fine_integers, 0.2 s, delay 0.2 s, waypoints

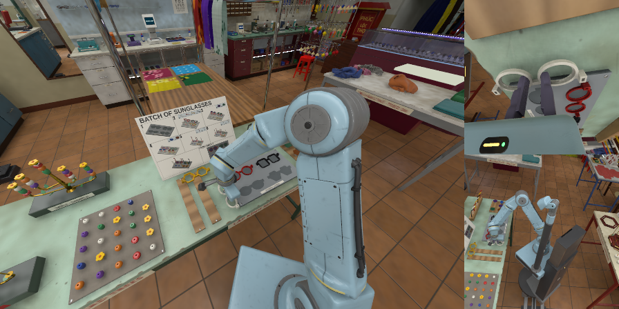R 342 317 34, 0 0 -100, 69 72 0, 21. Base. Head 15 46. Camera 18 205 614, 67 18 -72, 26 -97 0
34168,31741,3389,11752,29117,72,2073,0,0,0,2584,8019

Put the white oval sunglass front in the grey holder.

35961,28842,3775,4649,31063,105,0,-5,-4,-3,2556,8021
